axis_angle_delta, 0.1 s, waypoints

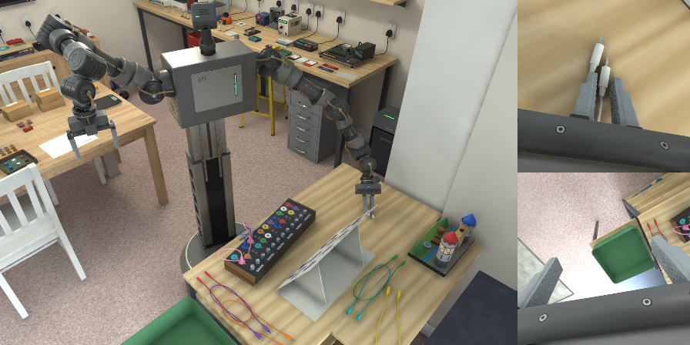R 372 -513 1388, 0 0 -100, 0 100 0, 110. L 555 539 817, 63 -32 -71, -45 -89 0, 18. Base. Camera 1558 -505 2115, -71 34 -62, 44 90 -2

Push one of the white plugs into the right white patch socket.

right position: 0.1 0.1 0.0; rotation: -0.42 0.91 -0.03 0.1
left position: 0.4 -0.3 -0.4; rotation: -0.02 0.34 -0.94 0.9; gripper: 0.0
base: 0.0 0.0 0.0
